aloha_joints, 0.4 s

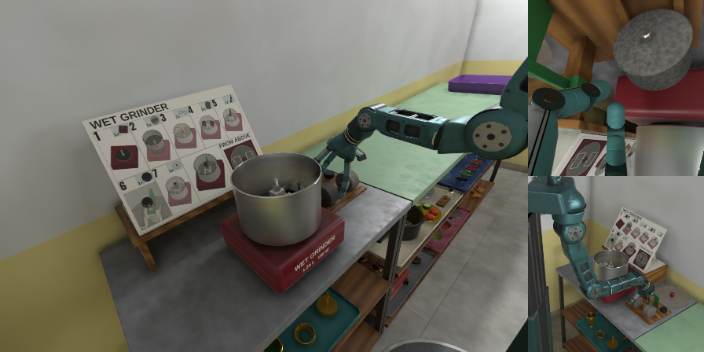R joints -38 11 81 1 -49 -121, 404 361 94, -13 62 -78, -97 6 21, 66, tips 0 -16 153, 79 45 149, -14 8 152. Torso joints 810. Base. Camera -311 418 514, 86 15 -49, 10 -99 -12
[-0.663, 0.191, 1.409, 0.024, -0.850, -2.118, 0.44, 0.000, -0.016, 0.153, 0.079, 0.045, 0.149, -0.014, 0.008, 0.152, 0.810, 0.000, 0.000, 0.000]

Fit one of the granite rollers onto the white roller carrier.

[-0.664, 0.201, 1.293, 0.023, -0.743, -2.117, 0.44, 0.000, -0.015, 0.152, 0.079, 0.046, 0.149, -0.014, 0.008, 0.152, 0.810, 0.000, 0.000, 0.001]
